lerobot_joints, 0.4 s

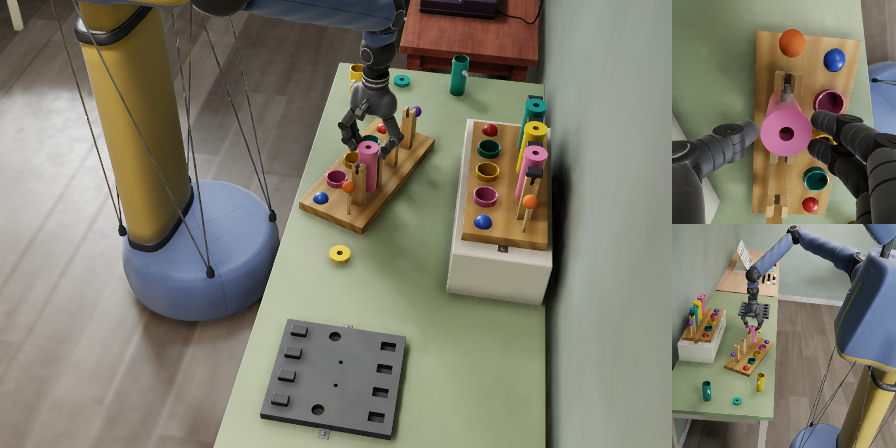R joints 98 48 -123 111 -64 -3 -16, 668 -314 175, -3 0 -100, -97 23 3, 49, tips 0 -36 176, 15 35 178, -15 36 178. Torso joints 873. Base. Camera 998 -1731 1353, -20 68 -70, 96 28 1
{"j1.pos": 97.9, "j2.pos": 47.6, "j3.pos": -122.8, "j4.pos": 110.5, "j5.pos": -63.9, "j6.pos": -2.8, "j7.pos": -16.2, "grip.pos": 32, "thumb_x.pos": 0.0, "thumb_y.pos": -36.3, "thumb_z.pos": 176.2, "index_x.pos": 15.2, "index_y.pos": 35.3, "index_z.pos": 178.3, "middle_x.pos": -15.2, "middle_y.pos": 35.5, "middle_z.pos": 178.2, "t1.pos": 872.7, "forward.pos": 0.0, "left.pos": 0.0, "turn_left.pos": 0.0}

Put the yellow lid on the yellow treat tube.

{"j1.pos": 98.4, "j2.pos": 47.8, "j3.pos": -122.6, "j4.pos": 110.9, "j5.pos": -64.4, "j6.pos": -2.5, "j7.pos": -16.0, "grip.pos": 36, "thumb_x.pos": 0.0, "thumb_y.pos": -40.6, "thumb_z.pos": 177.2, "index_x.pos": 15.2, "index_y.pos": 39.3, "index_z.pos": 178.3, "middle_x.pos": -15.2, "middle_y.pos": 39.6, "middle_z.pos": 178.2, "t1.pos": 872.8, "forward.pos": 0.0, "left.pos": 0.0, "turn_left.pos": 0.0}
